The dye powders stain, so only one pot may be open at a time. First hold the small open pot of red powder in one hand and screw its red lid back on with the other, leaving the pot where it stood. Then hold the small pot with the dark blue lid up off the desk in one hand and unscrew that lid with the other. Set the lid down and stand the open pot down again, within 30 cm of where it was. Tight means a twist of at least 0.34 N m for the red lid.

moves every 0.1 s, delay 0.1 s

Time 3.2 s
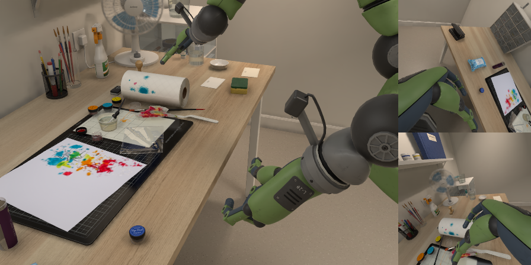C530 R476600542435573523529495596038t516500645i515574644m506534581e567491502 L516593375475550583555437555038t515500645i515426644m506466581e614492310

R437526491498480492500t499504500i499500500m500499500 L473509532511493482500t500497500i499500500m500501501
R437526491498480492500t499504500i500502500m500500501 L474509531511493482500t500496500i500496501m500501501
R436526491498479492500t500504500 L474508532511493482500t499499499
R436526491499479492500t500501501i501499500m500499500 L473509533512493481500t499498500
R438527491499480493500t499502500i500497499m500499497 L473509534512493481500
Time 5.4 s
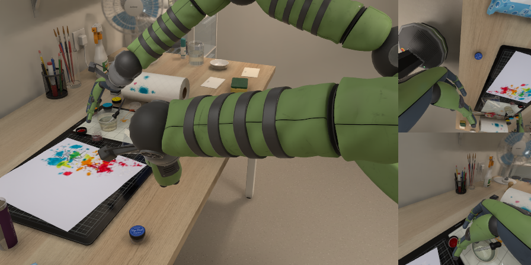C530 R415642530452587486473500596031t516508646i515574644m506534580e529540506 L478605420477521595466407513031t516493646i515427644m506465580e567542331

L502497500
hold
R502497500
hold
hold
R499503500500499501500t499502500i500498499
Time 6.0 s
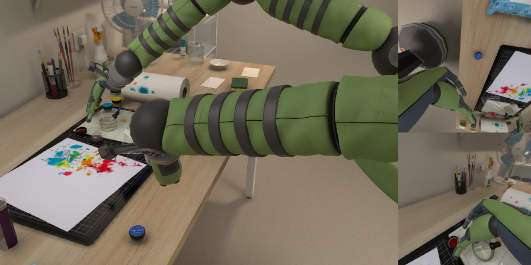C530 R415642530452587486473500596031t516508646i515574644m506534580e529539506 L479605421477521595466407513031t516493646i515427644m506465580e567542331

R496508500499499502500t499504501i500496499m501500498
R492517501498498503500t499501500i500498499m501499500
R488522501498497503500t499503501i500497500m501499498
R487524500498497503500t499500500i500501501m500499501
R488521500499497503500
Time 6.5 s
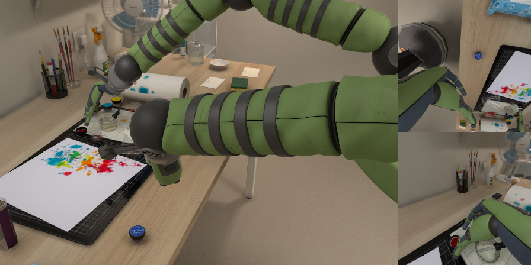C530 R413645530451586484471501596028t516509646i515571643m507534580e527545506 L479605420477521595466407513031t516493646i515427644m506465580e567542331

R491516499
R494512498i500501500
R496508497
R497505498
hold
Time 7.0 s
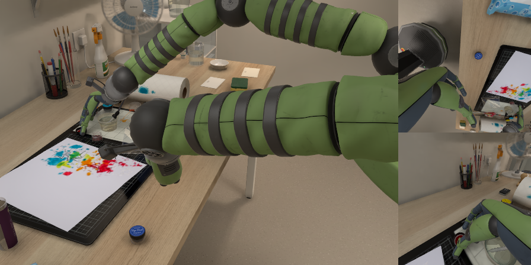C530 R408654530449584482468501595029t516509647i515572644m506534580e525554505 L478605421477521595466407513031t516493646i515427644m506465580e567542331

hold
hold
Rt499501500i500497500
Rt499504500i500495500
R502499499499501500500
Ri500495500
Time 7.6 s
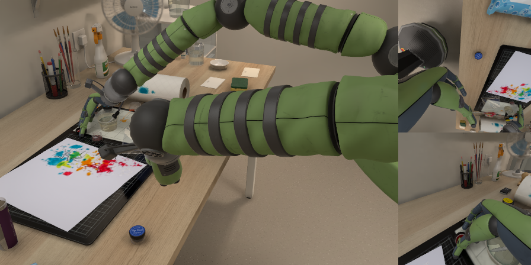C530 R408655530449584482468501595027t516509647i515569644m506534580e525555505 L479605421477521595466407513031t516493646i515427644m506465580e567542331

Rt499504500i500495500
Ri500495500
Rt499504500i500495500
Rt498505500i499495500
Rt499502500i500498499
